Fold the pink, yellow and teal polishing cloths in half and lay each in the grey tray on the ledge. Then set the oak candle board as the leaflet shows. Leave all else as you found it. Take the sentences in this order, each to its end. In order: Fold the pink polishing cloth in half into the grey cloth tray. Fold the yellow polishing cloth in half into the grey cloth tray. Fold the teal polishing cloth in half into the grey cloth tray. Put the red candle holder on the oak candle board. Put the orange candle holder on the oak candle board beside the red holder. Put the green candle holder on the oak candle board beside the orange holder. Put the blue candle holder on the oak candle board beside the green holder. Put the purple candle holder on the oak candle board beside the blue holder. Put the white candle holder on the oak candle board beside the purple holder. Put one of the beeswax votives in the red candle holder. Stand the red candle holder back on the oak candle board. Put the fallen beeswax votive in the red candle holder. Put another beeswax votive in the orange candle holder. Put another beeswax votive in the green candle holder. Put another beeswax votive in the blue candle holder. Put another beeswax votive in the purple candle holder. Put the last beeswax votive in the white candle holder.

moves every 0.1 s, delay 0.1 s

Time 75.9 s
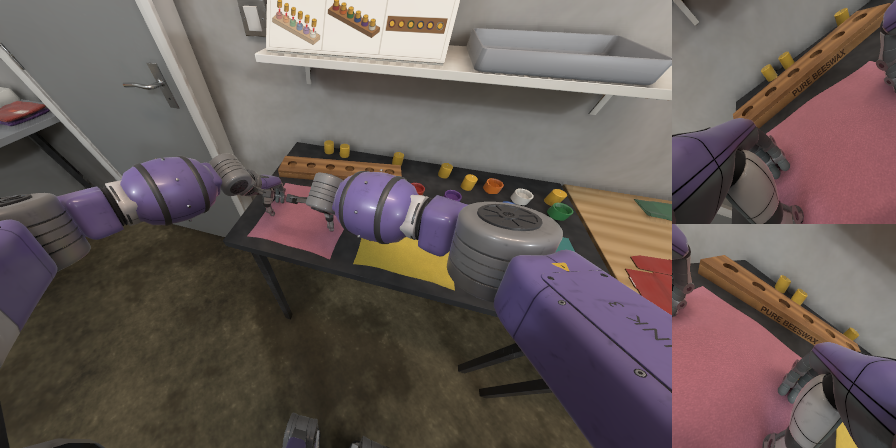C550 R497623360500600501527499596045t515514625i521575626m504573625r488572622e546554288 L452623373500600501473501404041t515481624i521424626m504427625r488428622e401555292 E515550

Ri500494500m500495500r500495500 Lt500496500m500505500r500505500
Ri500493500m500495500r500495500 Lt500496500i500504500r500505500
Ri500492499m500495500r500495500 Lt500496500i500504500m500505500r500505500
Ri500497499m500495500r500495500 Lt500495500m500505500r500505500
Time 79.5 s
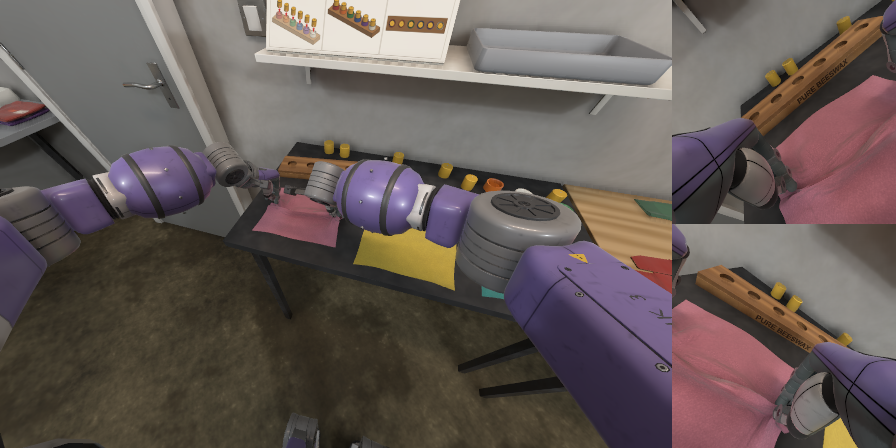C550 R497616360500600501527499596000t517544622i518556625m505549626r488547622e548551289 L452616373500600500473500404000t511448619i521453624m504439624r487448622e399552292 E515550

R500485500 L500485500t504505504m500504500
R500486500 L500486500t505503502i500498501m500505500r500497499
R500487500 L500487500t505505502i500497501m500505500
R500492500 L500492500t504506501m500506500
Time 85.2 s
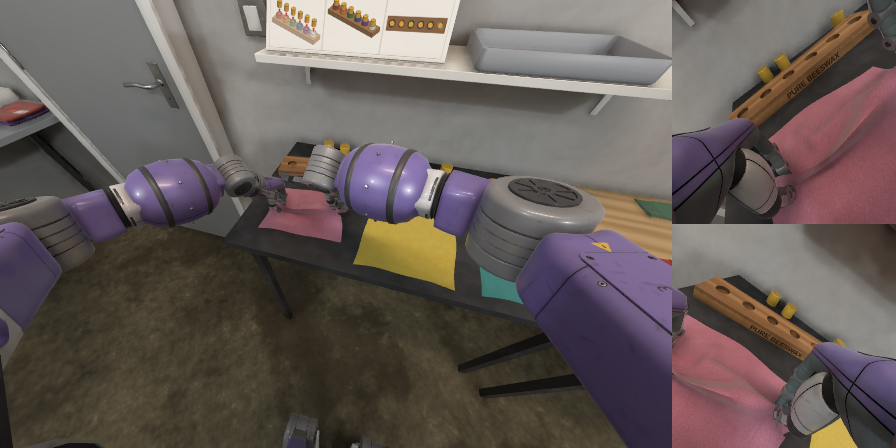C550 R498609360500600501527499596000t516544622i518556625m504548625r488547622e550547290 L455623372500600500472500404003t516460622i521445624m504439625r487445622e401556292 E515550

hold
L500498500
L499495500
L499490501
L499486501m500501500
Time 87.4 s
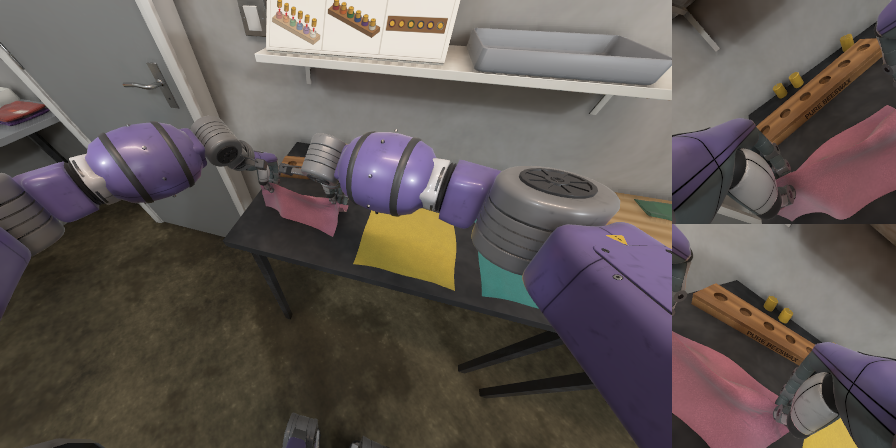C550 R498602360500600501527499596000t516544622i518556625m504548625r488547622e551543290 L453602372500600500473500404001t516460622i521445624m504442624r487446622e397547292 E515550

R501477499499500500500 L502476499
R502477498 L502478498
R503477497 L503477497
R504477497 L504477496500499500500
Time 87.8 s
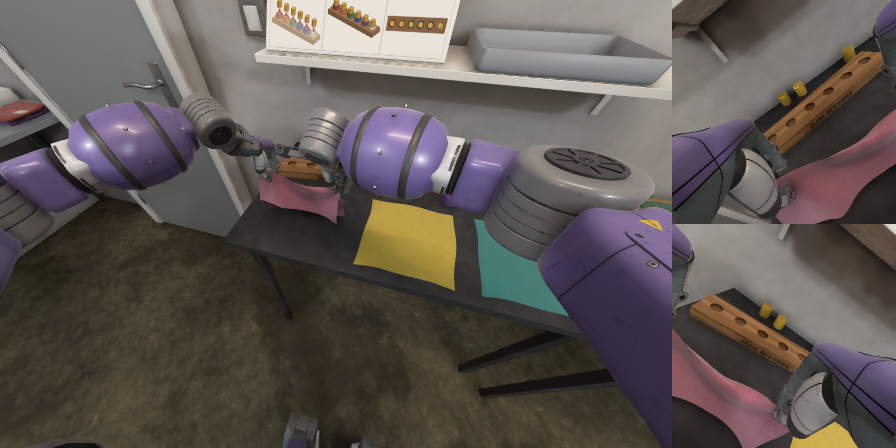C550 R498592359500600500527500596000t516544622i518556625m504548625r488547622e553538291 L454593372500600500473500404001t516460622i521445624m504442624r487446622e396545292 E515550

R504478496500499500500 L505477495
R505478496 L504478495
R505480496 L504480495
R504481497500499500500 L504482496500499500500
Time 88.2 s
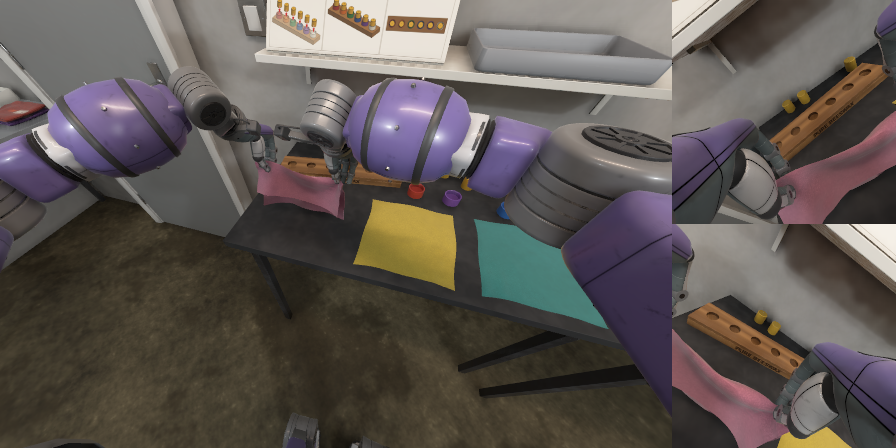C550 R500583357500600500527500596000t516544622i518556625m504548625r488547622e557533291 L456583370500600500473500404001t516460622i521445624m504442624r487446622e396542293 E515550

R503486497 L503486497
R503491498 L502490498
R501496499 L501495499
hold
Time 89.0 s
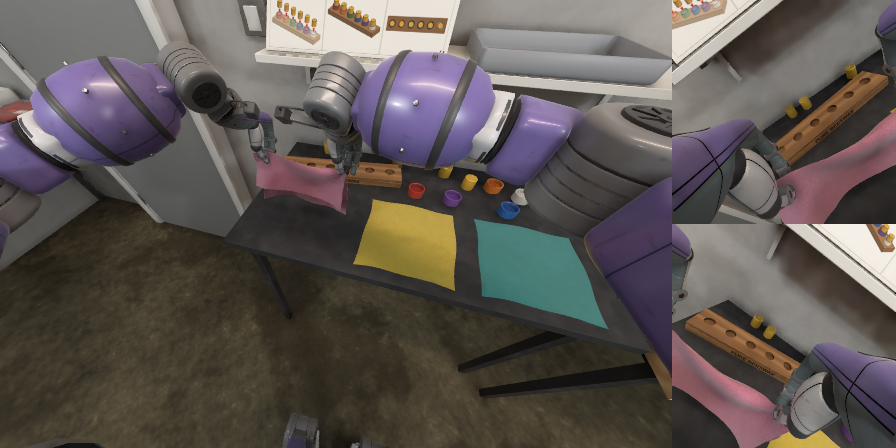C550 R501576356500600500526500597000t516544622i518556625m504548625r488547622e559529291 L457576368500600500474500403001t516460622i521445624m504442624r487446622e396540293 E515550

hold
hold
hold
hold
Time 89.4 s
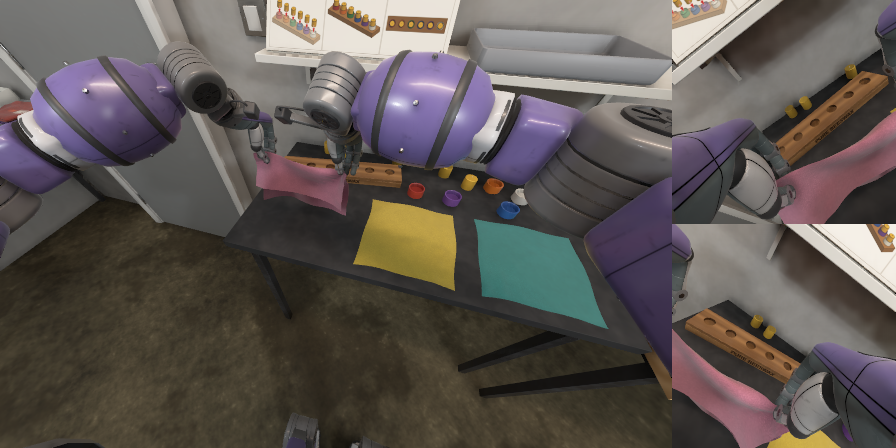C550 R501576356500600500526500597000t516544622i518556625m504548625r488547622e559529291 L457576368500600500474500403001t516460622i521445624m504442624r487446622e396540293 E515550

hold
hold
hold
hold
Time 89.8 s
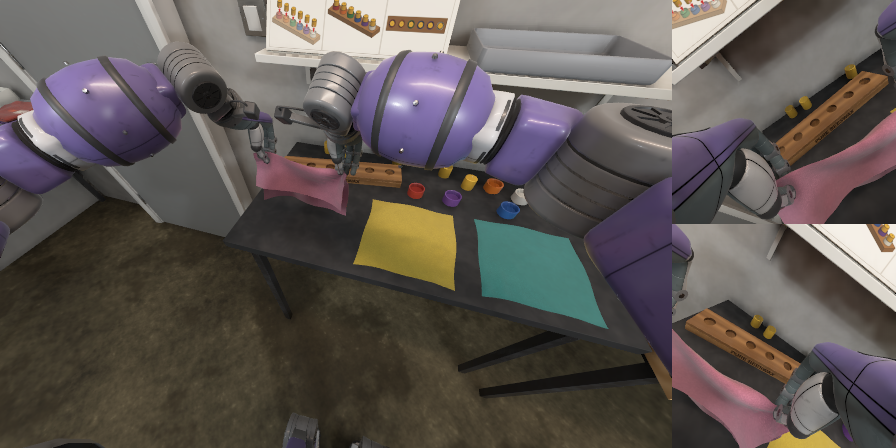C550 R501576356500600500526500597000t516544622i518556625m504548625r488547622e559529291 L457576368500600500474500403001t516460622i521445624m504442624r487446622e396540293 E515550

hold
hold
hold
hold
R503493499 L503493498
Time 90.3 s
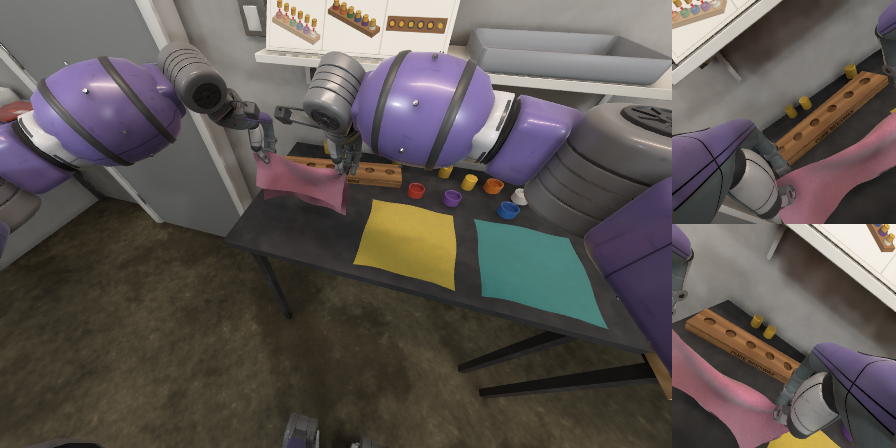C550 R501576356500600500526500597000t516544622i518556625m504548625r488547622e559529291 L457576368500600500474500403001t516460622i521445624m504442624r487446622e396540293 E515550

R506484497501500500500 L506485496501500500500
R510474494502500500500 L510476494502500500500e502491504
R512469493502500500500 L513471493502500500500e503489505
R513467492502500499500 L514468492502500499500
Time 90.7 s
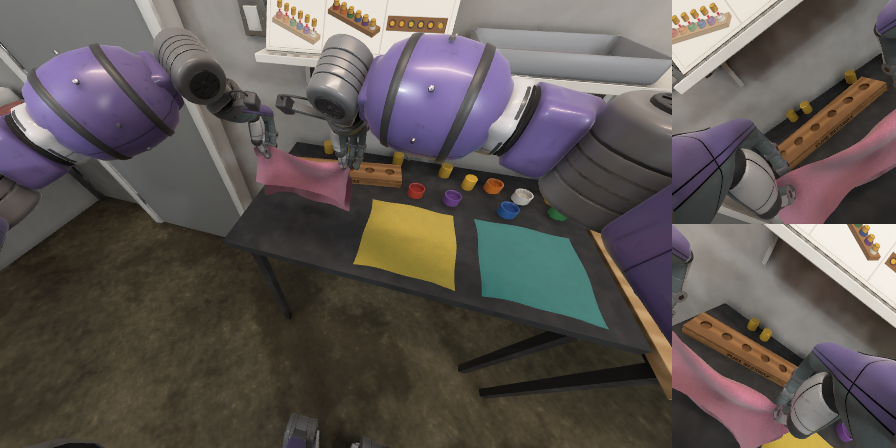C550 R504570355500600502526498597000t516544622i518556625m504548625r488547622e562526290 L459570367500600502474502403001t516460622i521445624m504442624r487446622e397538294 E515550

R513466493502500499500 L513468492502500499500
R513466492e512485495 L513468492
R513465492502500499500e511487495 L514467492502500500500
R514465492502500499500e511484494 L514466492502500499500
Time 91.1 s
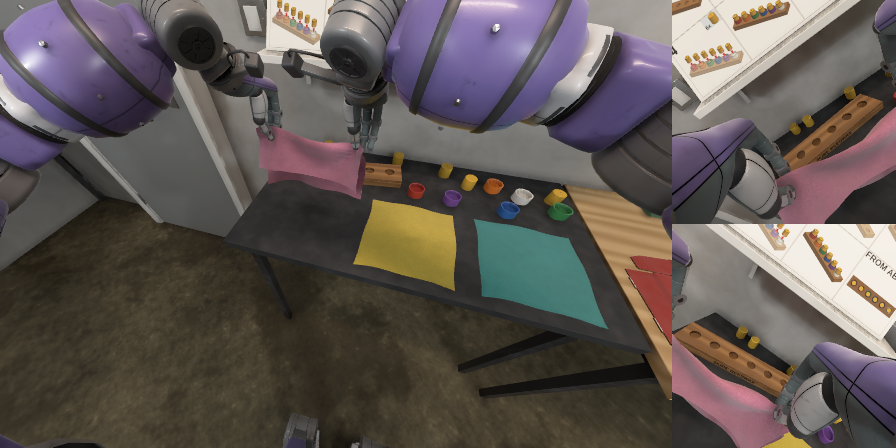C550 R510554351501600505526495597000t516544622i518556625m504548625r488547622e569518288 L466555363501600505474505403001t516460622i521445624m504442624r487446622e400533298 E515550

R514466493502500499500 L514468492502500499500
R514466492502500500500 L514468492502500500500
R514466492502500500500 L515468492502500500500
R514466491502500499500 L515468491503500499500
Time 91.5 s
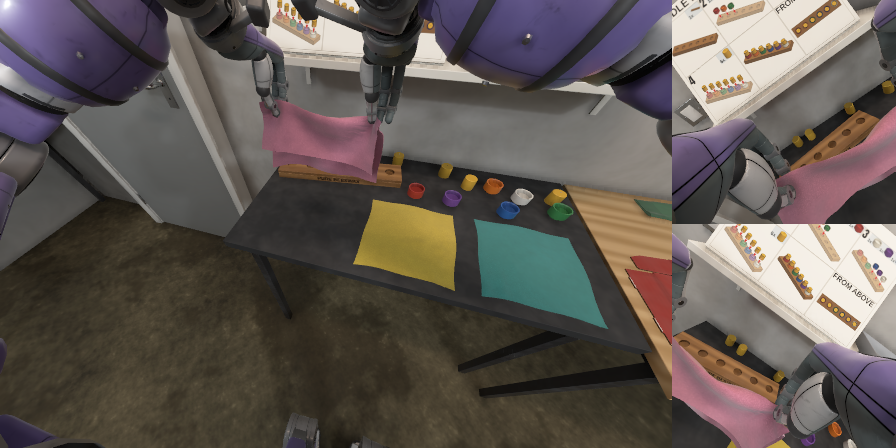C550 R515541349502600508526492596000t516544622i518556625m504548625r488547622e573512285 L471543360502600508475508404001t516460622i521445624m504442624r487446622e404530301 E515550

R515467491502500499500 L515469490503500499500
R515468490502500499500 L516469490502500499500
R517468489502500499500 L517469490502500499500
R518468488502500499500 L518470489503500499500e515480507
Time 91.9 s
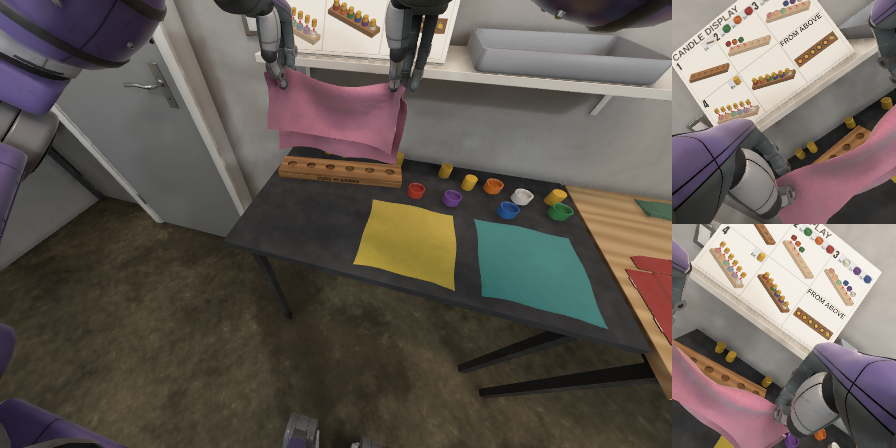C550 R522527345503599511525488596000t516544622i518556625m504548625r488547622e578505281 L478530356503599511475512404001t516460622i521445624m504442624r487446622e410524305 E515550

R519468488503500499500 L517470488503500500500e514481506
R518469488503500499500 L517470488503500500500
R518470488503500499500 L518471489502500499500
R518470488e511482483 L518471489502500499500e515475502
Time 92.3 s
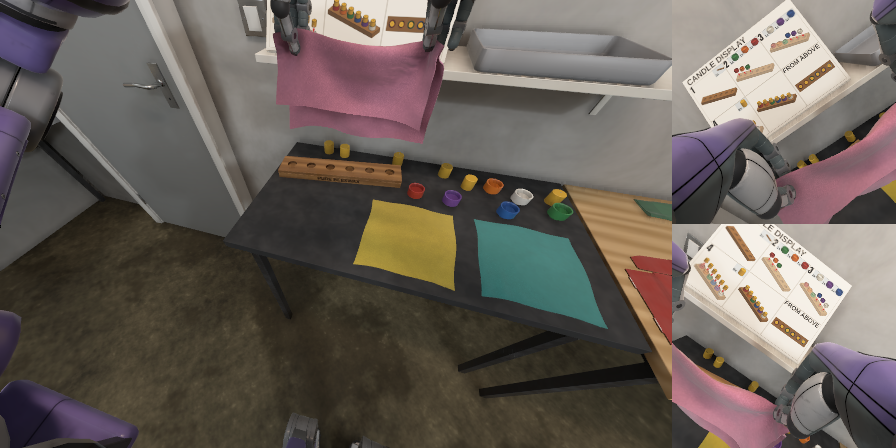C550 R529514340504599515525484595000t516544622i518556625m504548625r488547622e583499276 L485517352504599516475516405001t516460622i521445624m504442624r487446622e416517308 E515550

R518469488502500499500e511480481 L518471488503500499500e512471498
R518469488503500499500 L517470488503500499500e511469496
R518469488503500500500 L518471488503501499500e514471496
R519470488503500500500 L518471489503500499500e516473496
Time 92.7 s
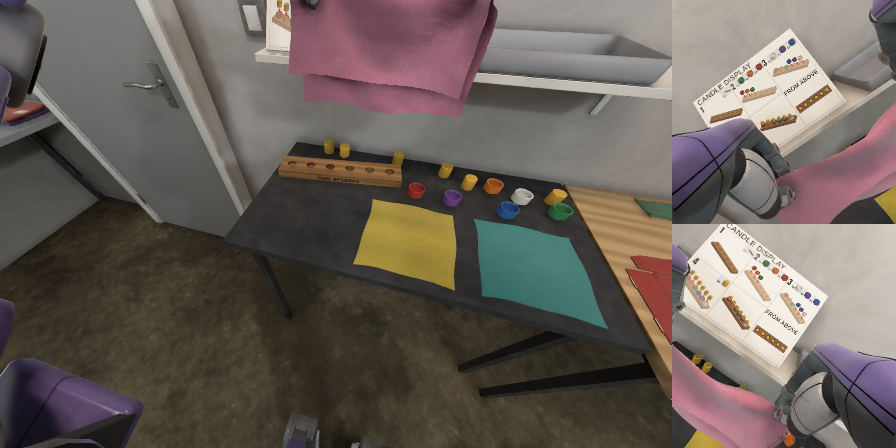C550 R537500335505598519525480595000t516544622i518556625m504548625r488547622e587492269 L493504347505598519475520405001t516460622i521445624m504442624r487446622e422505308 E515550

R518472489503500499500 L517473489503500499500e515473494
R517471489503500499500 L516472489e515473493
R515475490502501499500 L514476490502500499500e514480495
R511481492 L511482493502500500500
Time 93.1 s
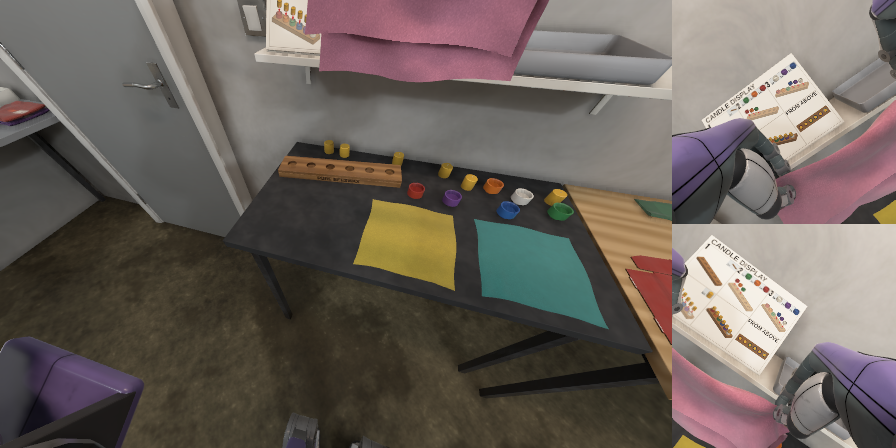C550 R545488330506597523525476594000t516544622i518556625m504548625r488547622e590488263 L500492342506597523475524406001t516460622i521445624m504442624r487446622e429494306 E515550

R507488495501500500500 L507489496
R504494498 L504495499501500500500
R501498500
hold
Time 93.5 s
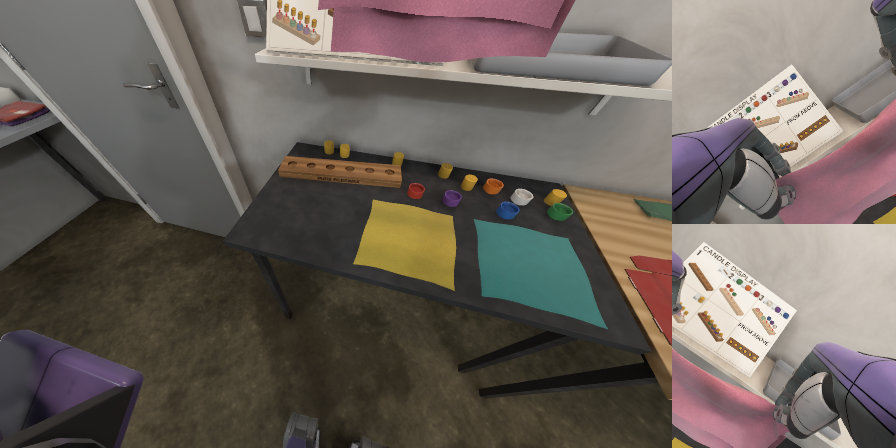C550 R548482328506597525525474593000t516544622i518556625m504548625r488547622e591486261 L504487340506597525475526407001t516460622i521445624m504442624r487446622e433490305 E515550

hold
hold
B501499500
B503496500
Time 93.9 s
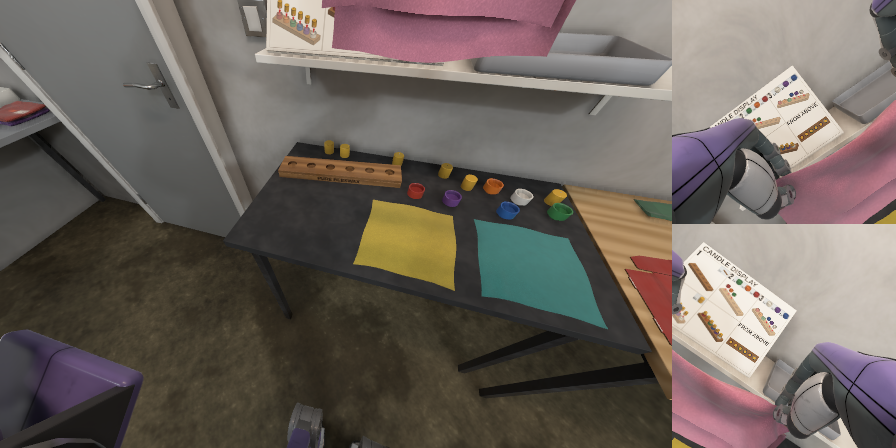C550 R548482328506597525525474593000t516544622i518556625m504548625r488547622e591486261 L504487340506597525475526407001t516460622i521445624m504442624r487446622e433490305 E515550

L500500500 B506492500
B510487500
B513482500
B516478500
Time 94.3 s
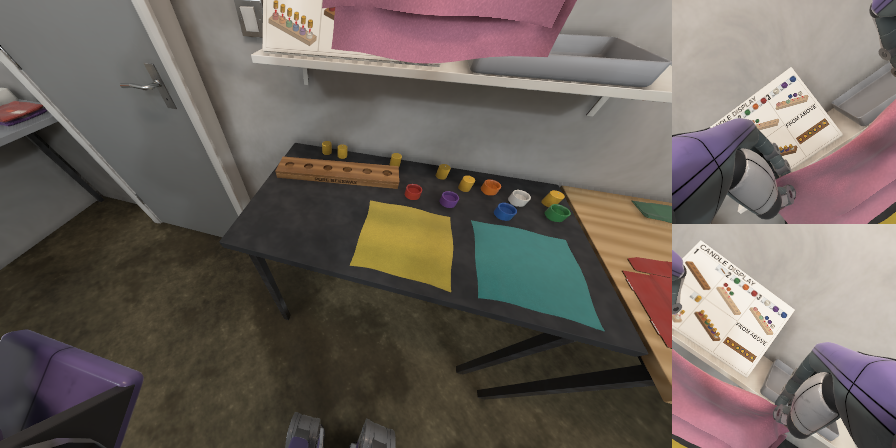C550 R548482328507597525525474593000t516544622i518556625m504548625r488547622e592486261 L504487340507596525475526407001t516460622i521445624m504442624r487446622e433490305 E515550

B519475500
B521472501
B523469501
B525466500
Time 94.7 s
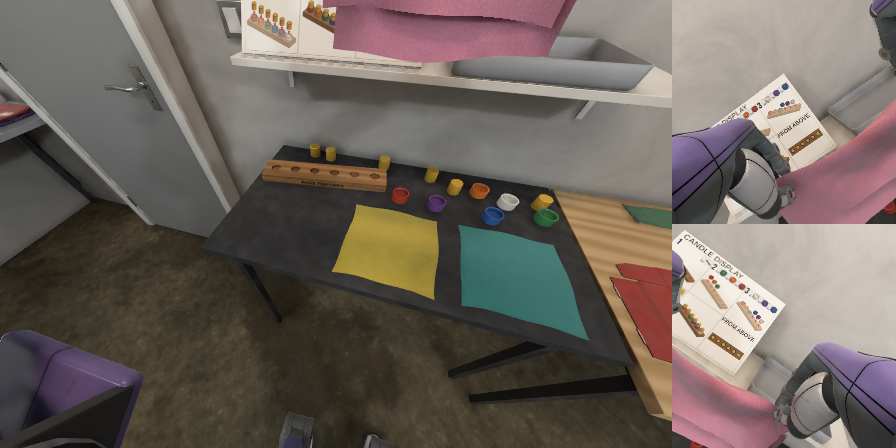C550 R548482328507597525525474593000t516544622i518556625m504548625r488547622e591486261 L504487340507596525475526407001t516460622i521445624m504442624r487446622e433490305 E515550

B527464500
B528463500
B528462501
B528461501
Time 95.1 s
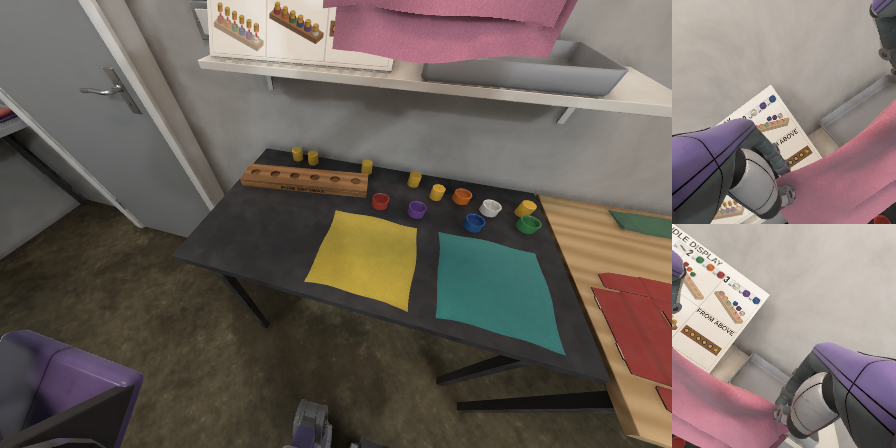C550 R548482328506597525525474593000t516544622i518556625m504548625r488547622e591486261 L504487340506597525475526407001t516460622i521445624m504442624r487446622e432490305 E515550

B529461501
B528462500
B527463500
B526465500
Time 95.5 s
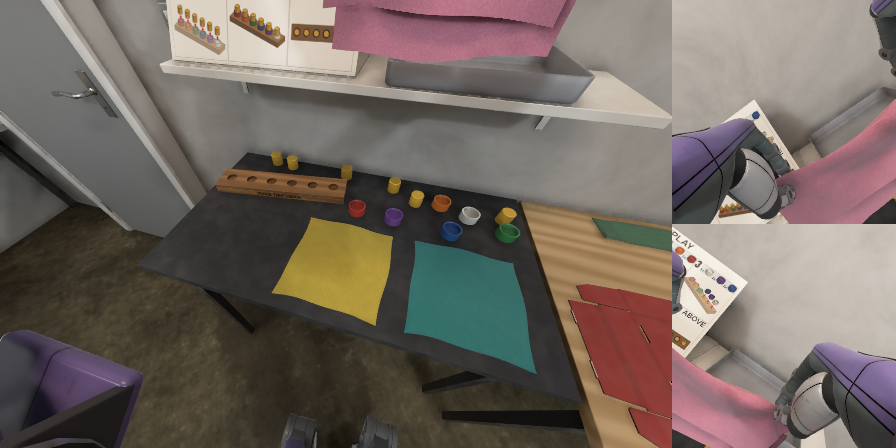C550 R548482328506597525525474593000t516544622i518556625m504548625r488547622e593486262 L504487340506597525475526407001t516460622i521445624m504442624r487446622e435490306 E515550

B525467500
B522470500
B519473501
B518476501
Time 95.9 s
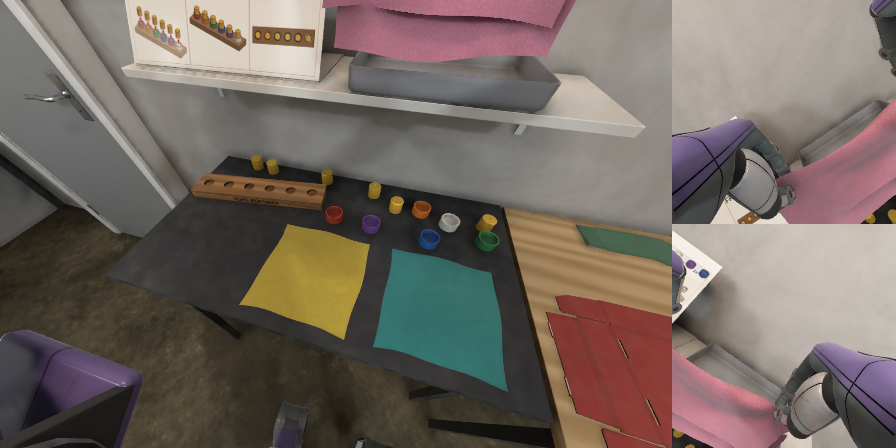C550 R548482328506597525525474593000t516544622i518556625m504548625r488547622e593486261 L504487340506597525475526407001t516460622i521445624m504442624r487446622e434490305 E515550

B515481500
B511485500
B508489500
B505494500
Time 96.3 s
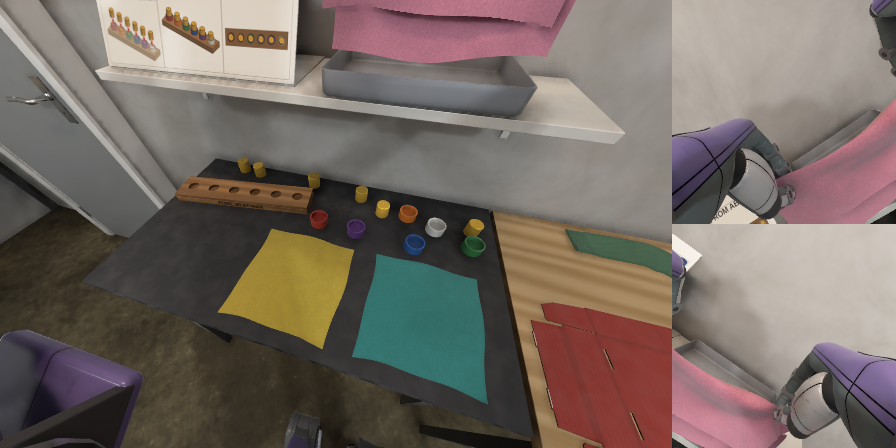C550 R548482328506597525525475593000t516544622i518556625m504548625r488547622e591486261 L504487340506597525475526407001t516460622i521445624m504442624r487446622e432490305 E515550

hold
hold
hold
hold
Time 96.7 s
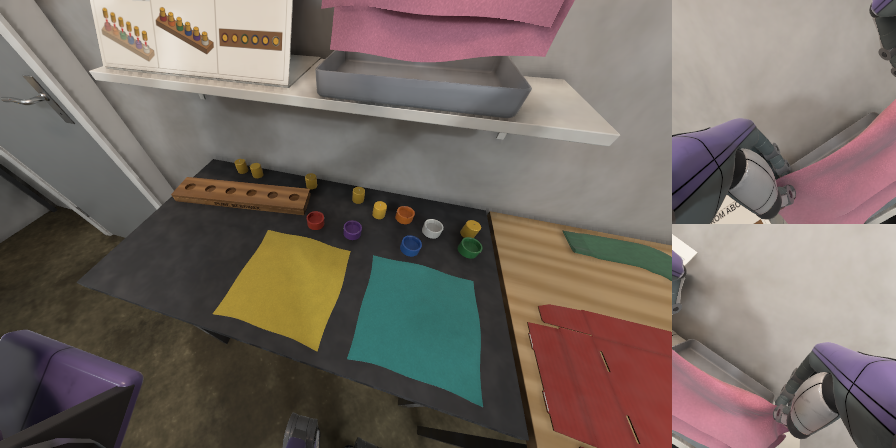C550 R548482328506597525525474593000t516544622i518556625m504548625r488547622e591486261 L504487340506597525475526407001t516460622i521445624m504442624r487446622e433490305 E515550

hold
hold
hold
hold
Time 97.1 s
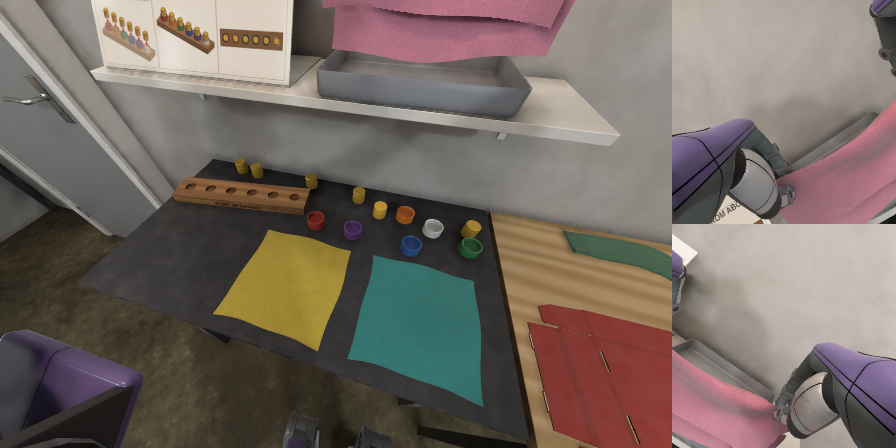C550 R548482328506597525525474593000t516544622i518556625m504548625r488547622e591486261 L504487340506597525475526407001t516460622i521445624m504442624r487446622e432490305 E515550

hold
hold
E496496
E478478
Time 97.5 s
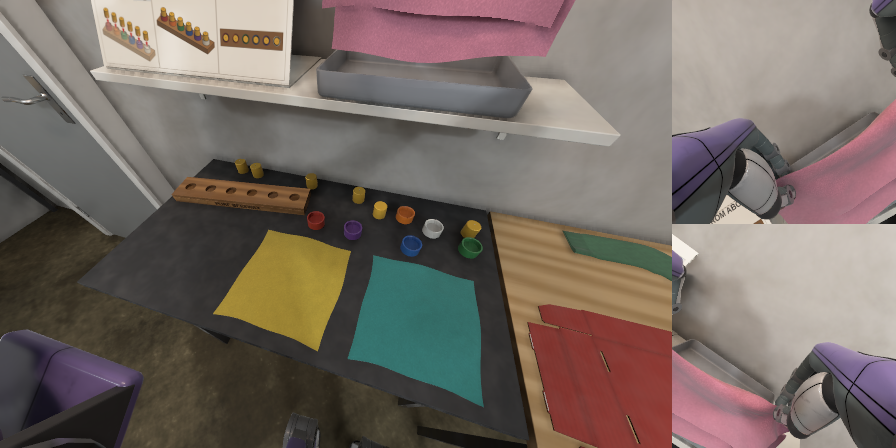C550 R548482328506597525525474593000t516544622i518556625m504548625r488547622e591486261 L503487340506597525476526407001t516460622i521445624m504442624r487446622e432490305 E515550

E454454
E439439
E446446
hold
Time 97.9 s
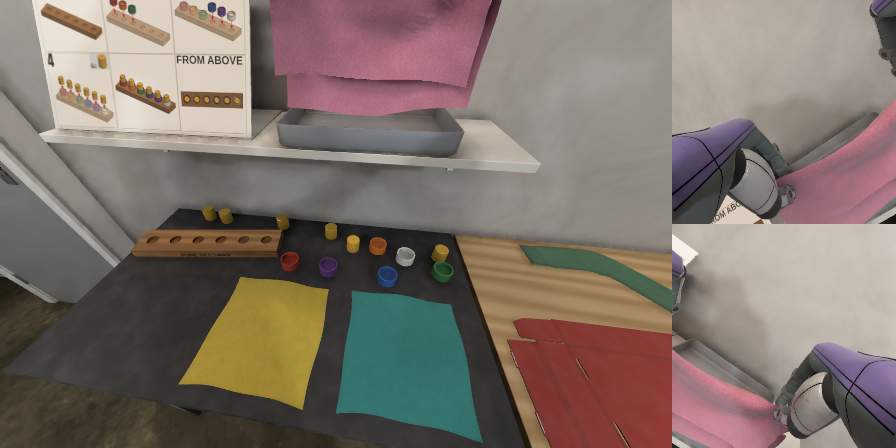C540 R530486333502597526508474596000t516544622i518556625m504548625r488547622e585490275 L484490337502597526493526404001t516460622i521445624m504442624r487446622e420493290 E505540

hold
hold
hold
hold
hold
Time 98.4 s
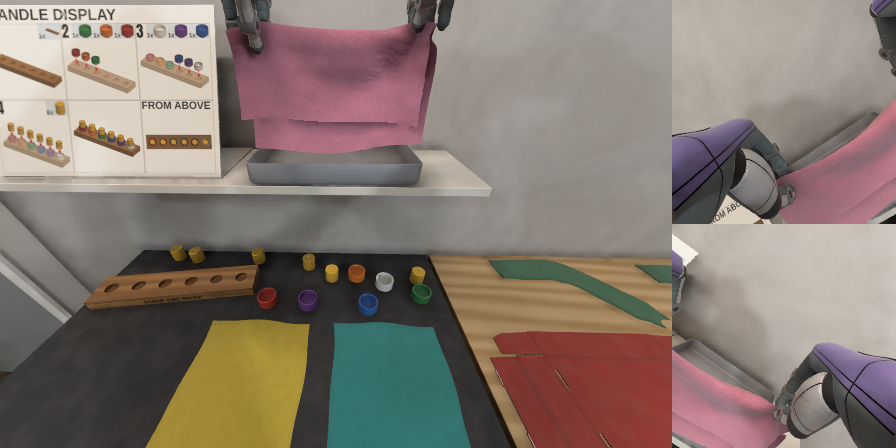C535 R522487334500597526500474597000t516544622i518556625m504548625r488547622e581491281 L475492335500597526500526403001t516460622i521445624m504442624r487446622e416495282 E500535

hold
R500501504 L500501504499500500500
R500501509499500500500 L500501509
R501502514497500500500 L501502514498500500500
R501502517497500500500 L501503517497500500500
R501503519497500500500 L500503520497500500500
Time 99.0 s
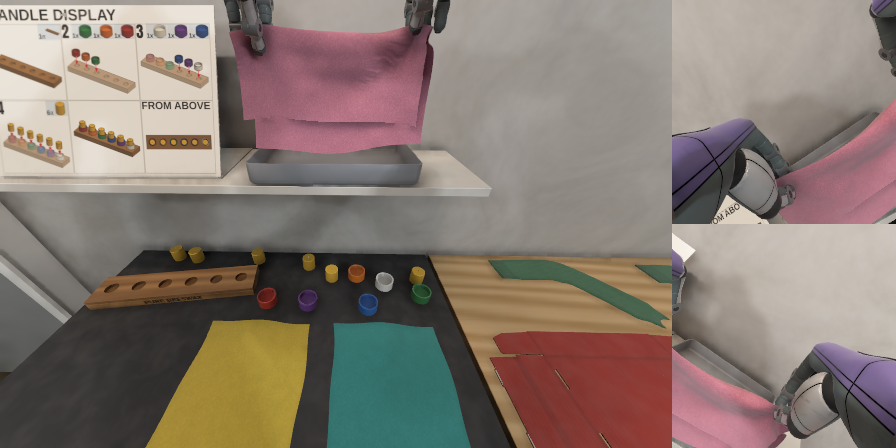C535 R522488338500597524500476597000t516544622i518556625m504548625r488547622e579492282 L476492338500597525500525403001t516460622i521445624m504442624r487446622e417495283 E500535

R501503519498500500500 L500503519497500500500
R501504519497500500500 L501505519497501500500
R501507518497500500500 L501507518497501500500
R500511515497500500500 L501511514497500500500
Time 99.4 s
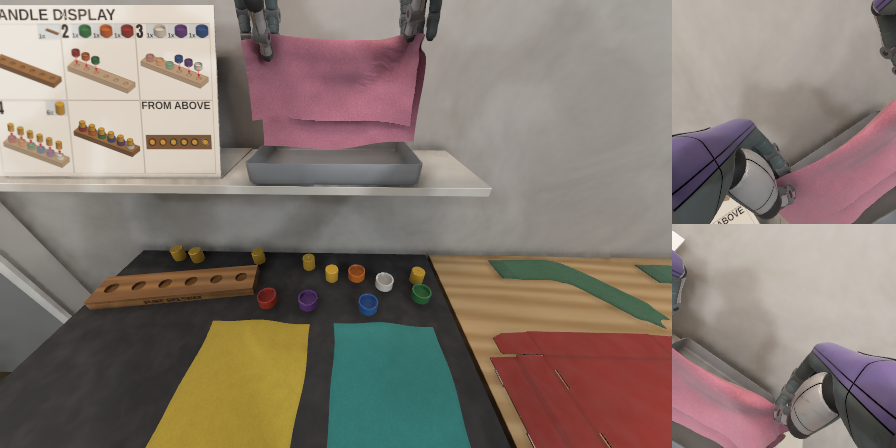C535 R522489345500598519500481598000t516544622i518556625m504548625r488547622e576492284 L476494346500598519500519402001t516460622i521445624m504442624r487446622e421496286 E500535

R500514511497500500500 L500515510496500500500
R500517506497500500500 L500518506497500500500
R500518503497501500500 L500518503497500500500
R500517501498501500500 L499517501
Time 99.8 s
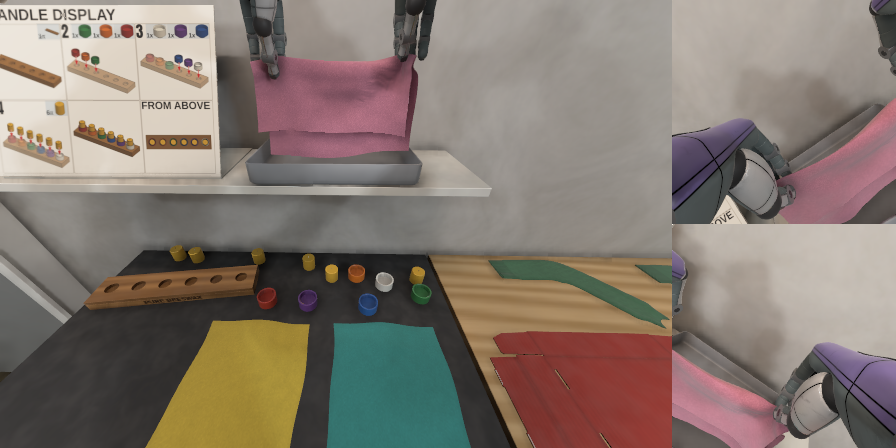C535 R522495350500599514500486599000t516544622i518556625m504548625r488547622e574495286 L476500350500599514499514401001t516460622i521445624m504442624r487446622e423499288 E500535

R500515501498500500500 L499515500498500500500
R500511500498500500500 L500512500498500500500e497502500
R500508500 L501508500
R500504500499500500500 L500503500499500500500
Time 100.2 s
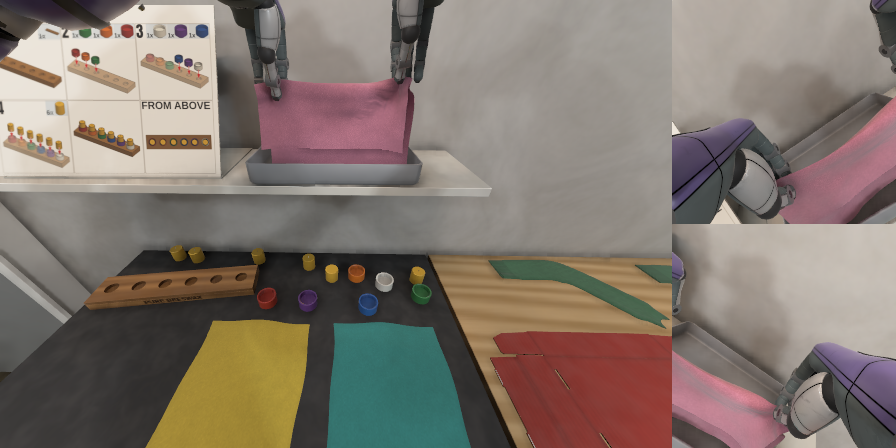C535 R522501350500599511501489599000t516544622i518556625m504548625r488547622e576497287 L476506351500599511499511401001t516460622i521445624m504442624r487446622e421502289 E500535

hold
R500500500
hold
hold
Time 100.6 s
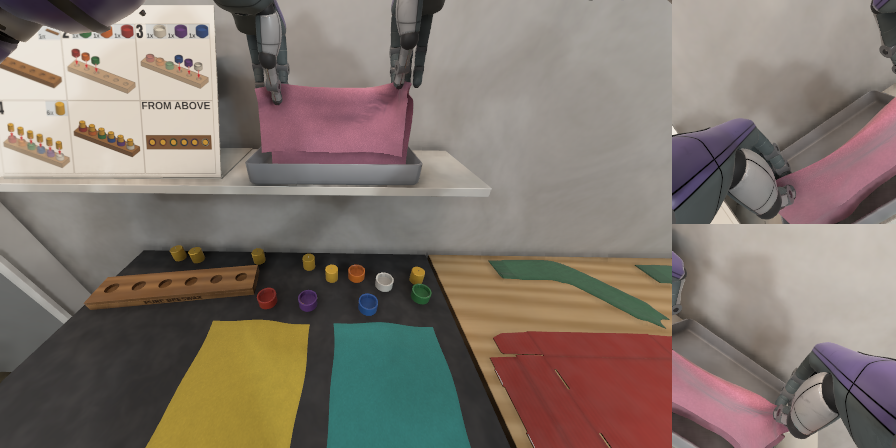C535 R522502350500599510501490599000t516544622i518556625m504548625r488547622e576498287 L476507351500599510500510401001t516460622i521445624m504442624r487446622e421502289 E500535

hold
R500501501 L500502501
R500503502 L500504502
R500507503499500500500 L500507503
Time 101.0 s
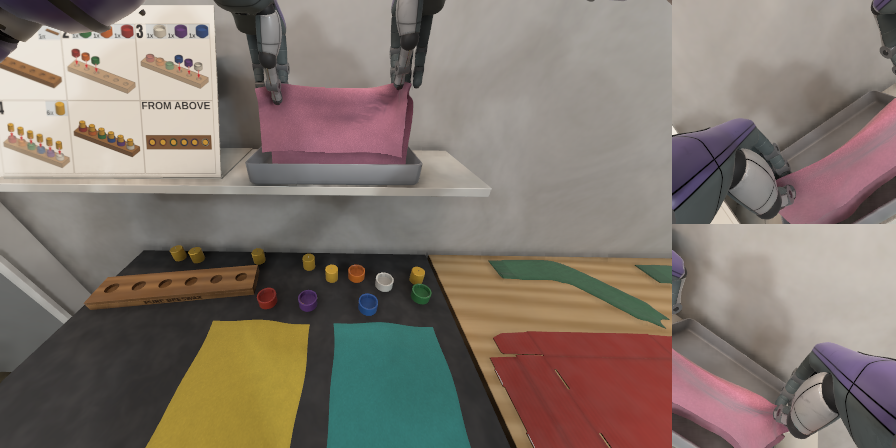C535 R522503351500599510501490599000t516544622i518556625m504548625r488547622e576498287 L476508351500599510499510401001t516460622i521445624m504442624r487446622e421502289 E500535

R500508503 L500509503499500500500
R500509503 L500510503
R500509504 L500509503
R500509503499500500500 L500509503
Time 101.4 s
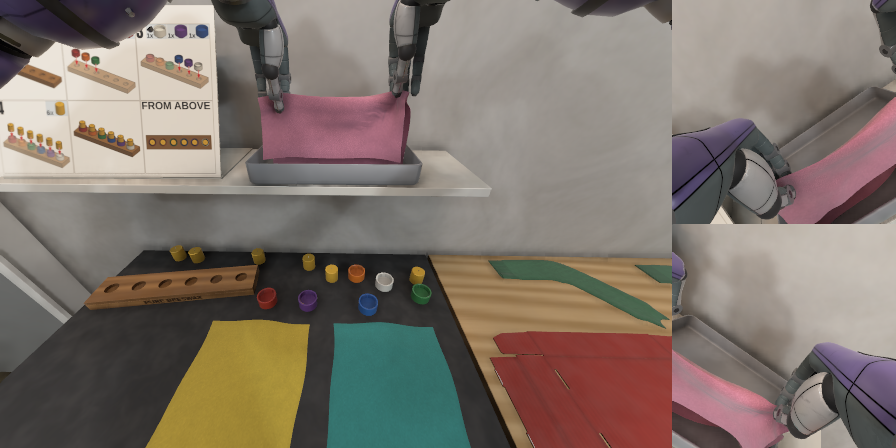C535 R522506352500600510501490600000t516544622i518556625m504548625r488547622e576500288 L476511352500600509499509400001t516460622i521445624m504442624r487446622e420504289 E500535

R500509502 L500509503499500500500
R500509502 L500510502
R500509501 L500510501
R500510501 L500510501
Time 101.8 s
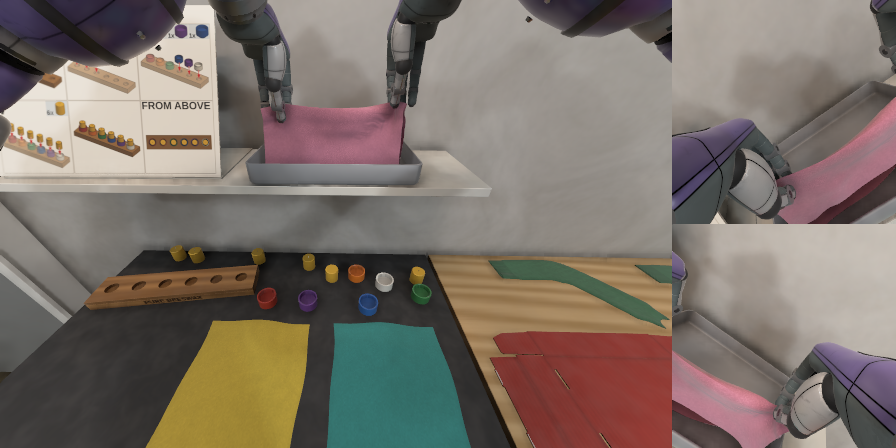C535 R522510353500600509501491600000t516544622i518556625m504548625r488547622e577502289 L476515353500600508499508400001t516460622i521445624m504442624r487446622e420506290 E500535

R500509501 L500509501
R500507501 L500508501
R500504500 L500505500
R500502500
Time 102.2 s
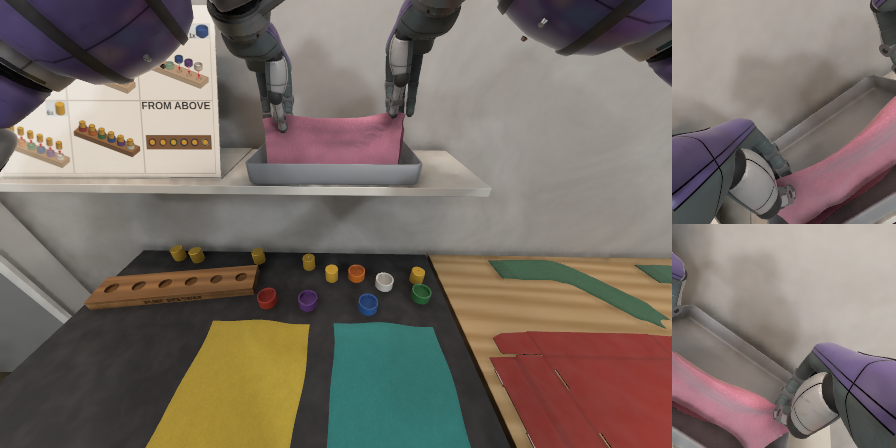C535 R522513353500600509501491600000t516544622i518556625m504548625r488547622e578504289 L476519353500600508499508400001t516460622i521445624m504442624r487446622e419509290 E500535

R500501500
L500500500
hold
hold
hold
